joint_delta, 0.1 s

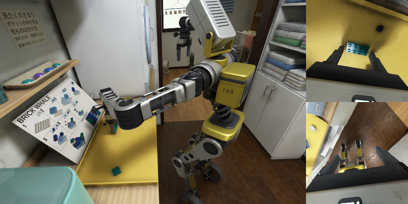R joints 132 43 -94 117 -52 98 -105, 311 -142 290, 0 0 -100, 0 -100 0, 110. L joints 85 82 -96 101 -93 80 -116, 385 437 27, 0 0 -100, 69 -72 0, 77. Torso joints 391. Base. Camera -214 734 571, 59 -61 -53, -74 -67 -6

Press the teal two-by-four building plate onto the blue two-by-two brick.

L497500499499498495500500 B500500500
